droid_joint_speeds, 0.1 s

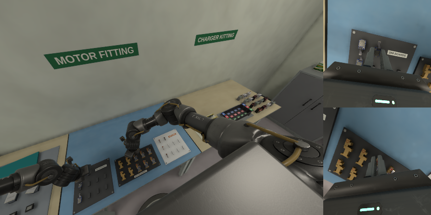R joints 65 2 -110 75 -51 -25 113, 486 14 34, 17 17 -97, 71 -70 0, 6. L joints 70 39 -122 95 -33 -32 -42, 497 300 30, 31 0 -95, 0 -100 0, 18. Torso joints 903. Base. Camera 123 -36 796, 63 -31 -71, -44 -90 0

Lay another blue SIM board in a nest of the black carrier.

[0.00, 0.00, 0.00, 0.00, 0.00, 0.00, 0.00, 0.95, 0.06, 0.05, 0.02, 0.10, -0.08, -0.02, 0.04, 0.86, 0.000, 0.000, 0.000, 0.00]
